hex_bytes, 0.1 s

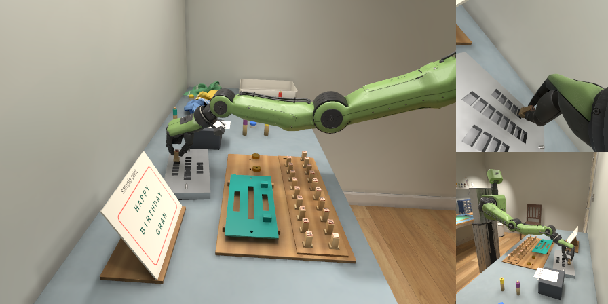R -146 423 896, -19 94 28, -98 -18 -6, 1, tips 16 35 124, 16 57 126, 6 45 64, -10 42 56. Base. Camera 482, 1 42 91, 100 -3 0

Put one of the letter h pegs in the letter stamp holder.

800800800800800800FEB800800800800800800800800800800800800800800800
